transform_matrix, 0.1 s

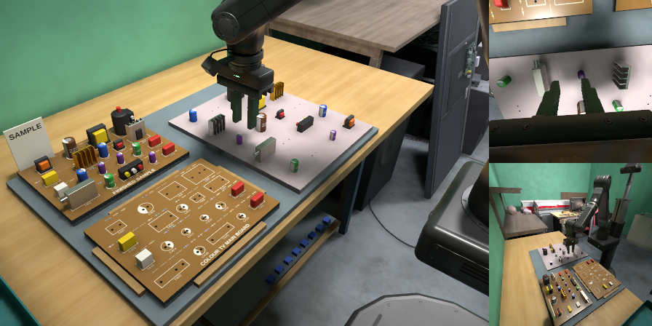R 567 121 862, -1 0 -100, 100 -1 -1, 31. Camera 112 680 1291, 50 -62 -60, -77 -64 1
matrix: 0.013 1.000 -0.006 0.567 1.000 -0.013 0.005 0.121 0.005 -0.006 -1.000 0.862; gripper: 0.031

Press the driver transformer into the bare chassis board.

matrix: 0.013 1.000 -0.005 0.574 1.000 -0.013 0.000 0.060 0.000 -0.005 -1.000 0.861
